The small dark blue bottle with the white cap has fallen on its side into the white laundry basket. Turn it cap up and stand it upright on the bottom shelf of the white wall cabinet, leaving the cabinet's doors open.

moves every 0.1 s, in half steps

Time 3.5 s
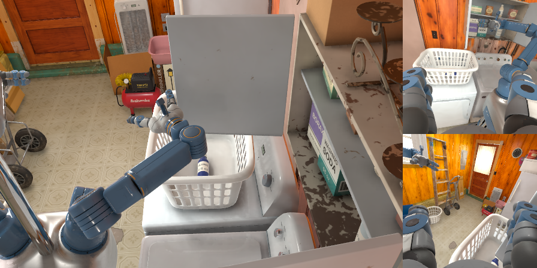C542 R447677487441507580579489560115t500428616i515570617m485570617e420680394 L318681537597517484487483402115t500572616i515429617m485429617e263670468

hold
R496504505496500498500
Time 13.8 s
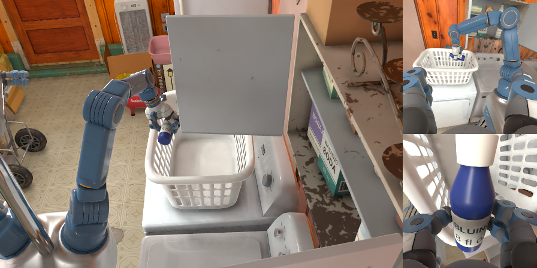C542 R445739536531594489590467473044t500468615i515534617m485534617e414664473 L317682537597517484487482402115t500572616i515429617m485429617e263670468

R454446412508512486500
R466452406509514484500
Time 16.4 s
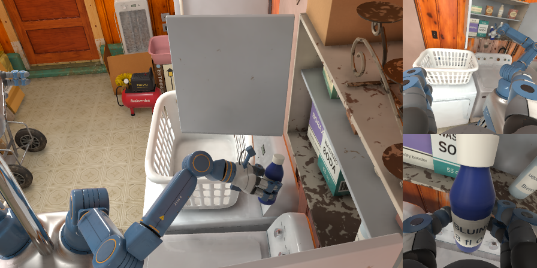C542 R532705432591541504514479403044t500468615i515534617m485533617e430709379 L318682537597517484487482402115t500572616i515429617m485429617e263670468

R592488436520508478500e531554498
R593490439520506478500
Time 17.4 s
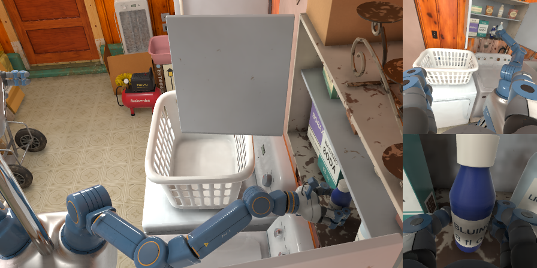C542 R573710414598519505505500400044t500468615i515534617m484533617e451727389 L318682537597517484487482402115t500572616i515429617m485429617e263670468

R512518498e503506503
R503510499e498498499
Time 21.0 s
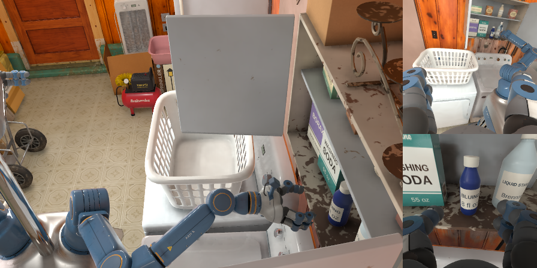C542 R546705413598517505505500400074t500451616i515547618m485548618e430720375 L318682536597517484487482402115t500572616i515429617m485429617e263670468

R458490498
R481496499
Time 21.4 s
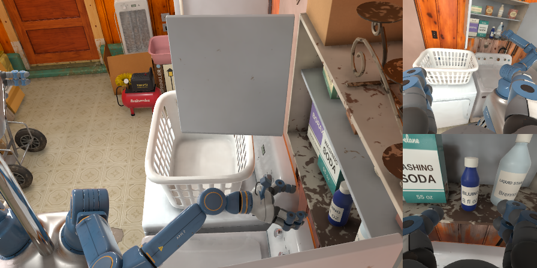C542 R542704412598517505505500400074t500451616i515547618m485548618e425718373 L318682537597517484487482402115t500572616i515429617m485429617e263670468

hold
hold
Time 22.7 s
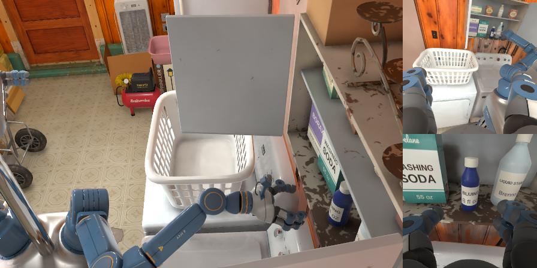C542 R542704412598517505505500400074t500451616i515547618m485548618e425718373 L318682537597517484487482402115t500572616i515429617m485429617e263670468

done
